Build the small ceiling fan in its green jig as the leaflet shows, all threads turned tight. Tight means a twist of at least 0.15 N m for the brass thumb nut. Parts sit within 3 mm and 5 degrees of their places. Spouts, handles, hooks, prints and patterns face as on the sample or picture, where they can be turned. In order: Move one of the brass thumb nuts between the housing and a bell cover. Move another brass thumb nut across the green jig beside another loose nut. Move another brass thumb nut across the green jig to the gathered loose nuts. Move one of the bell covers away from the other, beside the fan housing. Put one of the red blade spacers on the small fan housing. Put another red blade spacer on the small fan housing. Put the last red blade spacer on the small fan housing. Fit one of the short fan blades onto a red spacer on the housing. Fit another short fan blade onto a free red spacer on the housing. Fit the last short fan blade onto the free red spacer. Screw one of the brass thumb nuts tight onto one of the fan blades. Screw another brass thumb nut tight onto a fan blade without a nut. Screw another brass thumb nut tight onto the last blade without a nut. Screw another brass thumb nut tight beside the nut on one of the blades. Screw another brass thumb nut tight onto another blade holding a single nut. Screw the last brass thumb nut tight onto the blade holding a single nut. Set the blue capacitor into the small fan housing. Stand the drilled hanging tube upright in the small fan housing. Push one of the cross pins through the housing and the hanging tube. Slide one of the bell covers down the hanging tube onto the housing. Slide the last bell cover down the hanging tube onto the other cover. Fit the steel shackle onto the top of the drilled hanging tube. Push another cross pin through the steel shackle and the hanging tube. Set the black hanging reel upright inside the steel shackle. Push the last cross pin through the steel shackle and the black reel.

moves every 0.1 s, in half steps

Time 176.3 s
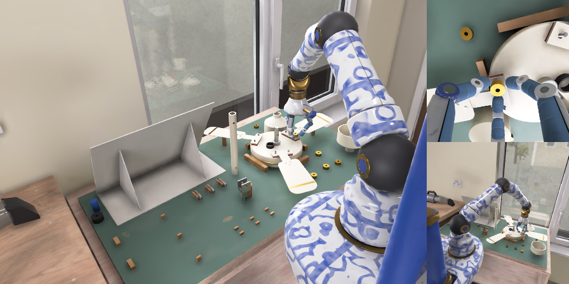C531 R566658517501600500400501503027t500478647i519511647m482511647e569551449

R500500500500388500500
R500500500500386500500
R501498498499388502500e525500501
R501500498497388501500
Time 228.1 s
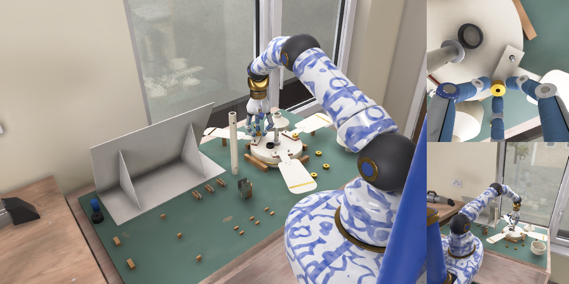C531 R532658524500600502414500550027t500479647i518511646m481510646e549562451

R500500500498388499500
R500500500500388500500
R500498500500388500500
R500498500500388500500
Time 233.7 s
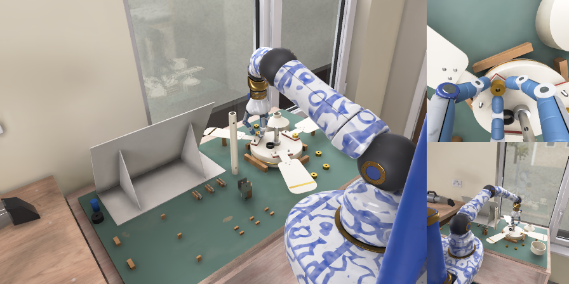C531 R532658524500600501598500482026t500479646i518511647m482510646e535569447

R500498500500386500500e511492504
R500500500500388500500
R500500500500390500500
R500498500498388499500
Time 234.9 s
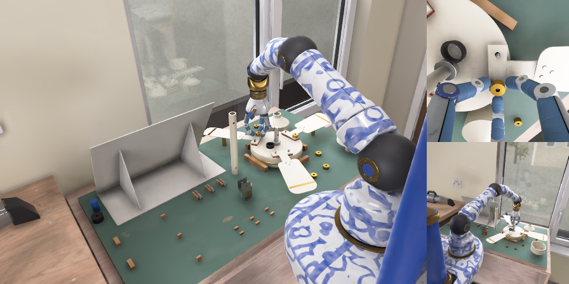C531 R532658525500600502433499574026t500479646i518511647m482510646e547563451

R500500500500388500500
R500500500498388499500
R500500500498388499500
R501500498500388500500e516496504
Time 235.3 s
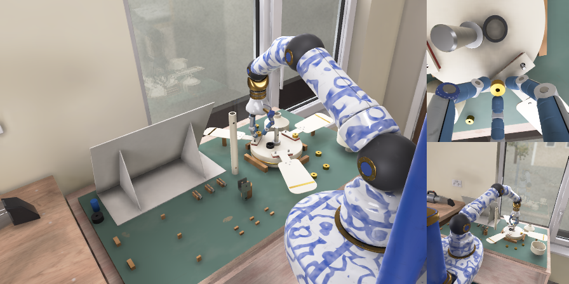C531 R532658525501600501400501500026t500479646i518511647m482510646e552563452

R501500498500388500500
R500498500500388500500
R500500500500386500500
R500500500500388500500
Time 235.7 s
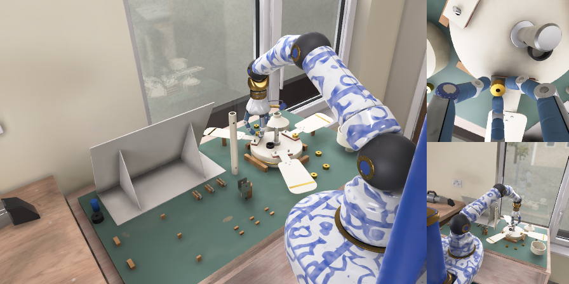C531 R532658524500600502433501426026t500479646i518511647m482510646e556562453

R500500500498388499500
R500500500498390499500t500502500i497499500m501499501
R500500500500388500500t500505500i496497500m503498501
R500498500500396500500i496497500m504498500
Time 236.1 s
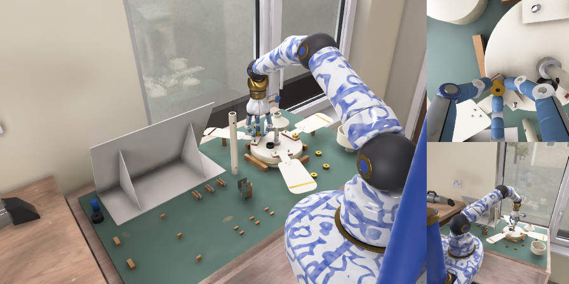C531 R532658524501600501508501400021t500482647i516509647m483509647e561563455

R500498500500434500500t500505500i496497500m505498500
R500500500500476500500t500503499i496498498m505498498
Rt500508496i488493493m512494494
Rt500514492i482488488m518490488
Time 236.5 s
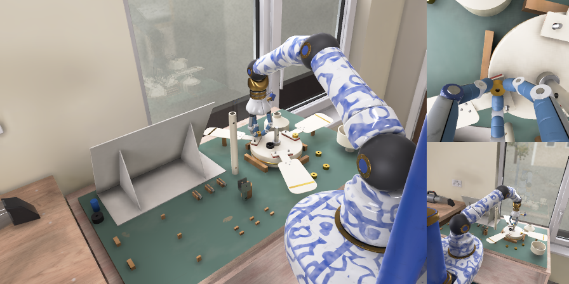C531 R532658524501600501527501404016t500484646i513509646m486508646e562564456

R500498500500508500500i483489489m517490489
R500498500500546500500i483488489m518490489
R500498500502588501500t500509496i488491493m511493494
R500498500502608501500t500510495i487491492m512492493
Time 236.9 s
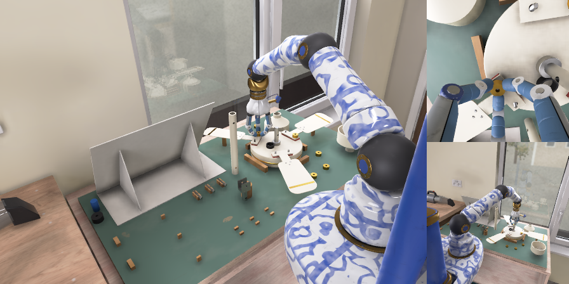C531 R532658524501600501494501400015t500484646i513508646m487509646e561563455

R500498500500612500500t500512494i485490491m514490492
R500498500500612500500t500513493i483489489m515489490
R500498500500612500500t500514492i482489488m516488489
R500498500500612500500
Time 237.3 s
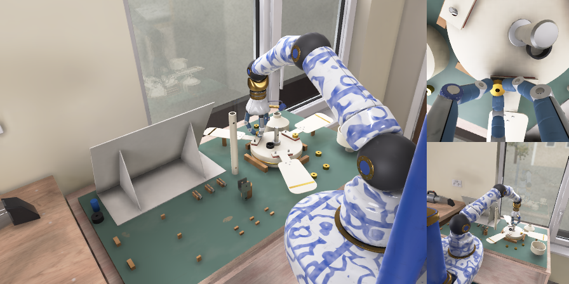C531 R532658524500600501417501445015t500484646i513508646m487508646e556563454

R500498500500612500500e471500491
R500498500502610501500
R500496500502614501500
R500496500500612500500
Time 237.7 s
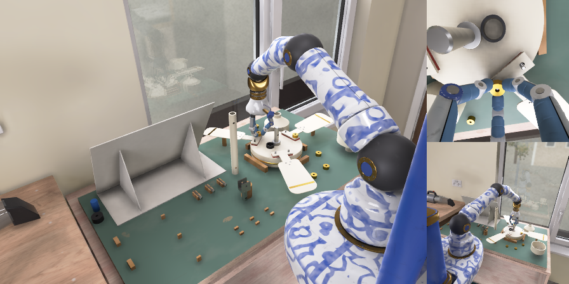C531 R532658525500600502401500513015t500484646i513508646m487508645e551562452

R500498500500614500500
R500498500500614500500
R501496498500610500500
R501496498500610500500
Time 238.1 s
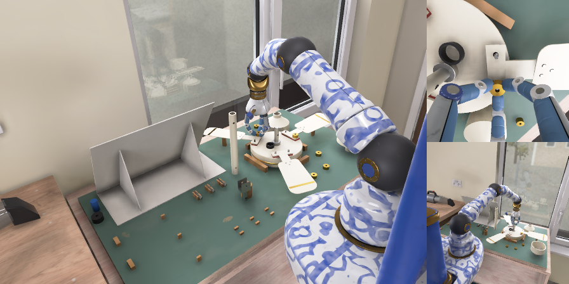C531 R532658525500600501444499583015t500484646i513508645m487508645e546564451

R501498498500612500500
R500496500502614501500i484488489
R500496500502612501500
R501498498500612500500
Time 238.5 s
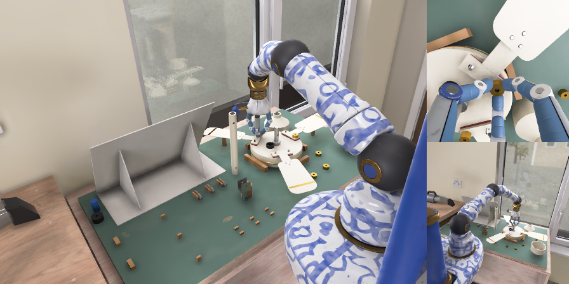C531 R532658525500600501523499597015t500484646i513507645m487508645e542565449

R501498498500610500500
R500496500500612500500i483489489m515488490
R500496500500612500500e476512491
R498496499500612500500
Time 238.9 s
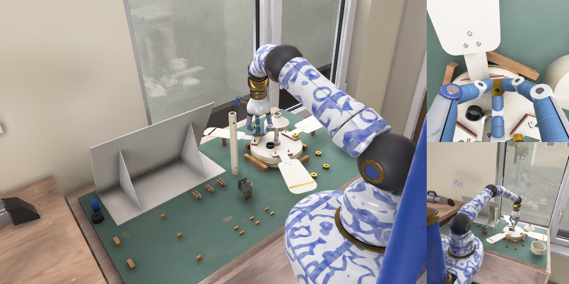C531 R532658525500600501591500540015t500484646i513507645m486507646e538567448

R498498499502612501500
R498498499502612501500
R498496499500614500500
R498496499500612500500
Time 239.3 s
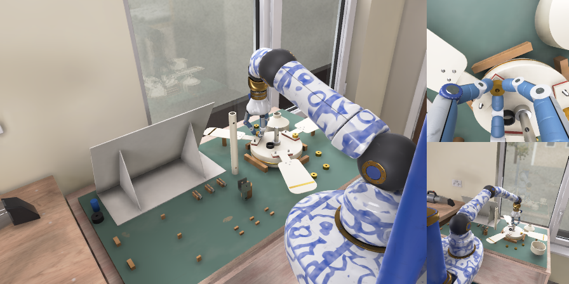C531 R532658524500600501591500459015t500484645i513508645m486508646e534569447

R500496500500612500500t500511495i488490493m512491493
R500498500500612500500t500504499i496497498m504497498
R500498500501604498500t500499500i500501500m499500500
R500498500501566498500t500499500i501501500m499500500
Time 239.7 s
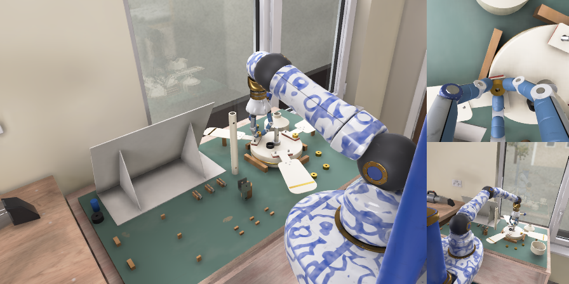C531 R532658524500600501544501410018t500483646i514508646m486509646e531572446

R500498500t500498499i501501499m498500499
R500498500500504500500m499500499
hold
hold
R500500500500454500500e502500501
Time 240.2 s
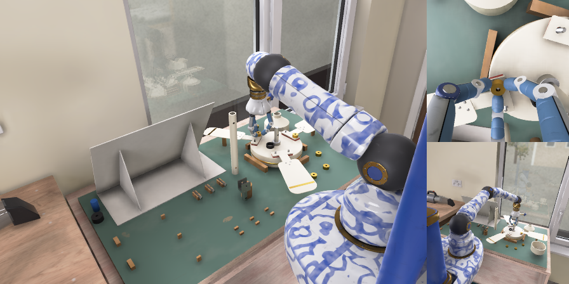C531 R532658524501600501533501406021t500481645i516509645m484509646e531572446

R500500500500408500500
R503500499500388500500
R500500500500386500500
R500500500498386499500
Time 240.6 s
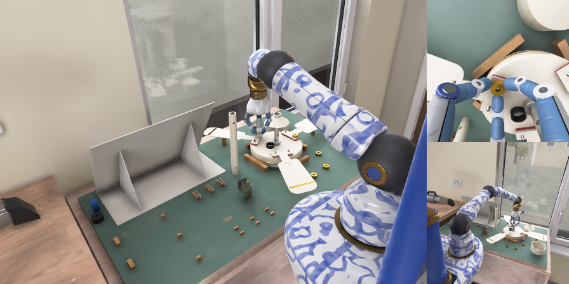C531 R532658524500600501583501444021t500481645i516510645m484509645e533570446

R500498500498388499500
R502498501500388500500
R500500500500386500500
R500500500500388500500e513492505
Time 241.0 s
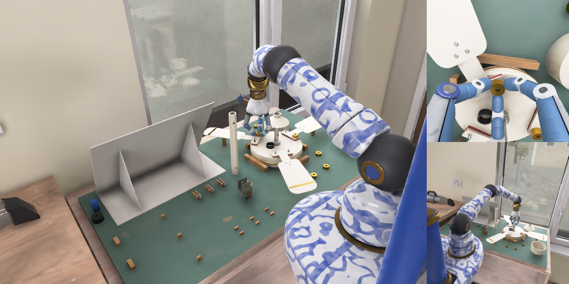C531 R532658524501600501594499533021t500481645i516509645m484509645e537567448

R500500500500388500500
R501500498498388499500
R500498500498390499500i501500500m499501500
R500498500500390500500t500499501i502501501m499501501
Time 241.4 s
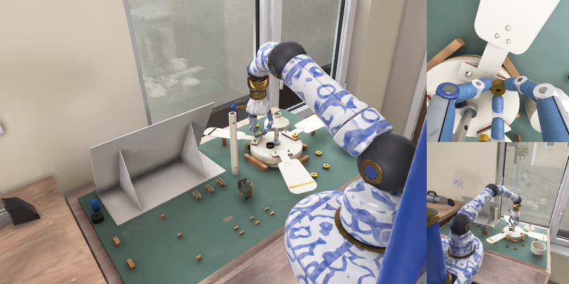C531 R532658524501600501548499588021t500481645i516509645m484509645e541565449

R500500500500388500500
R500500500498386499500t500499501m499501501
R500498500498388499500t500499500
R500498500500388500500t500499500i501500500m499500500
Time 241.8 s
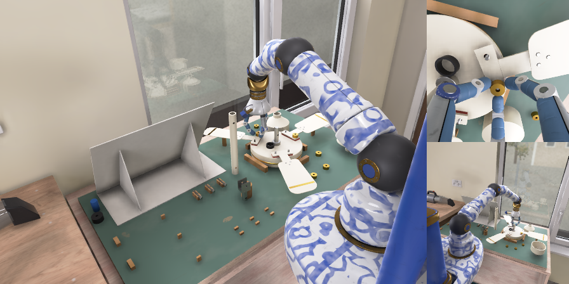C531 R532658524501600501458499591024t500480646i517510646m483510646e546564450

R500500500499388502500
R500500500498386499500m499500500
R503500499498388499500e515498506
R501500498500388500500
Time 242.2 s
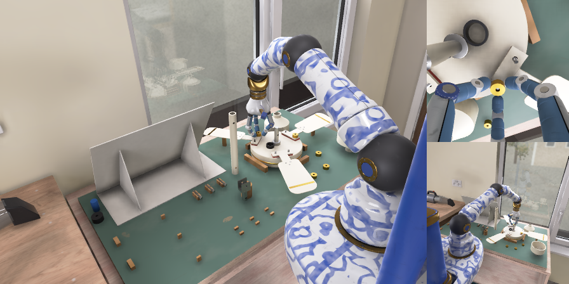C531 R532658524500600501405500531026t500479646i518510646m482510646e550563452

R500500500500386500500
R500500500500388500500
R500500500500388500500
R500498500500390500500
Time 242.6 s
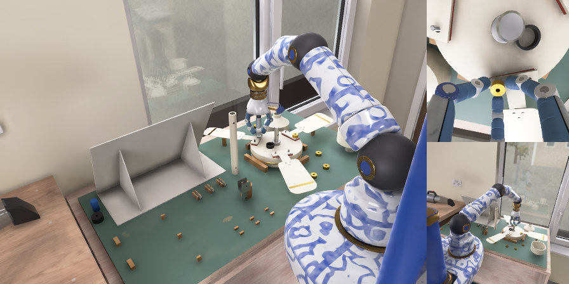C531 R532658524500600501409501460026t500479646i518510646m482510646e555562453

R500498500500390500500
R500500500500388500500
R501500498500386500500t500502500i498499500m502499500
R500500500500388500500t500504500i496498500m504498500
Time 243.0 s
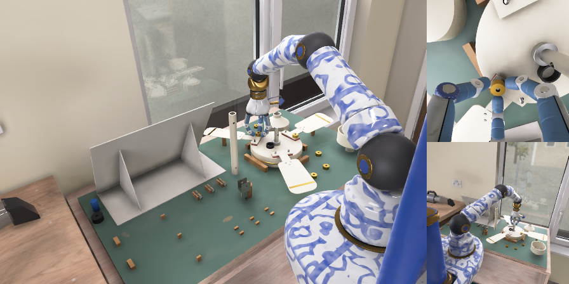C531 R532658524500600501477501403025t500479646i518510646m482510646e560563455

R500500500500396500500
R500500500500432500500t500504500i496498500m504498500
Rt500501500i498499499m503498499
Rt500507497i491494495m510495495
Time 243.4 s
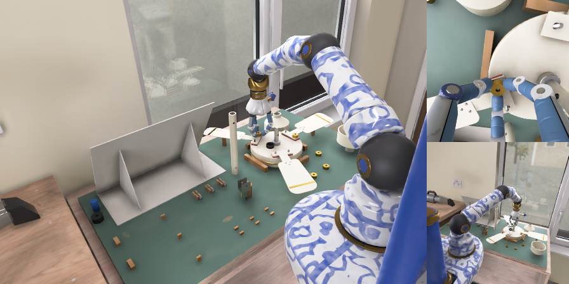C531 R532658524500600501527501404019t500483647i515509647m485508647e563564456

Rt500510495i486492492m515493492
R500498500500508500500t500511494i486491491m516492491
R500498500500542500500t500511494i485491491m516492491
R500498500500582500500t500511494
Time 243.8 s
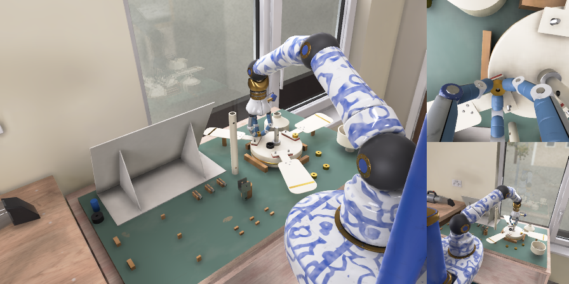C531 R532658524500600501515501401016t500484645i514507646m486507646e562564456

R502498501500602500500t500512494i483491490m516492490
R502498501500606500500t500514493i481490489m518491489
R501498498500604500500t500515492i480489487m520490487
R501498498500604500500
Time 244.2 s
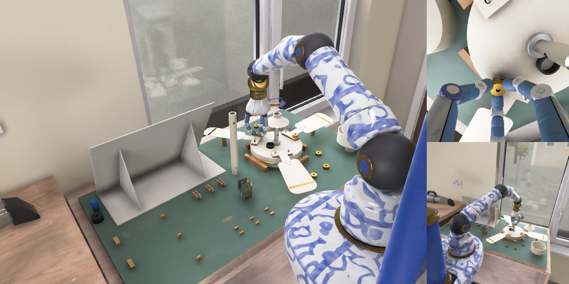C531 R532658525500600501442501418015t500484645i514508646m487507646e558563454

R501498498500606500500e471498491
R501498498500606500500
R501498498500606500500
R501498498500604500500
